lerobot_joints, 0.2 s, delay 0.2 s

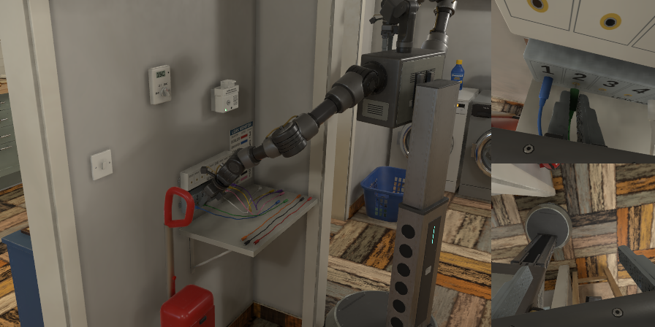R joints -8 142 63 134 -65 64 165, 279 -251 666, 0 0 -100, 34 -94 0, 110. L joints 8 64 -30 67 -21 -11 77, 495 691 106, 61 18 -77, 27 -96 -1, 10. Torso joints 930. Base. Camera -1031 1896 966, 68 -65 -34, -69 -73 0
{"right_j1.pos": -7.7, "right_j2.pos": 141.6, "right_j3.pos": 63.0, "right_j4.pos": 134.0, "right_j5.pos": -65.0, "right_j6.pos": 63.8, "right_j7.pos": 164.7, "right_grip.pos": 100, "left_j1.pos": 7.8, "left_j2.pos": 63.8, "left_j3.pos": -29.7, "left_j4.pos": 67.5, "left_j5.pos": -20.6, "left_j6.pos": -11.3, "left_j7.pos": 77.4, "left_grip.pos": 10, "t1.pos": 930.2, "forward.pos": 0.0, "left.pos": 0.0, "turn_left.pos": 0.0}

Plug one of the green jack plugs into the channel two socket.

{"right_j1.pos": -8.2, "right_j2.pos": 142.0, "right_j3.pos": 62.8, "right_j4.pos": 133.6, "right_j5.pos": -65.0, "right_j6.pos": 63.5, "right_j7.pos": 164.4, "right_grip.pos": 100, "left_j1.pos": 12.9, "left_j2.pos": 61.6, "left_j3.pos": -30.7, "left_j4.pos": 62.2, "left_j5.pos": -23.0, "left_j6.pos": -10.0, "left_j7.pos": 74.5, "left_grip.pos": 0, "t1.pos": 930.2, "forward.pos": -0.2, "left.pos": 0.0, "turn_left.pos": 0.1}
